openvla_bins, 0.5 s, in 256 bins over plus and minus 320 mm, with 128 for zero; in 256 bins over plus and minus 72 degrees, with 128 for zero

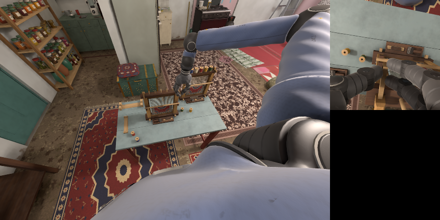R 120 -131 853, -6 61 79, -95 20 -22, 3, tips 0 -14 176, 15 12 178, -15 11 178. Base. Head -23 53. Camera 995, 0 -59 -81

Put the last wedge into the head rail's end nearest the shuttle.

128 128 129 128 128 128 0 128 128 128 128 128 128 128 128 128 128 128 128 128 128
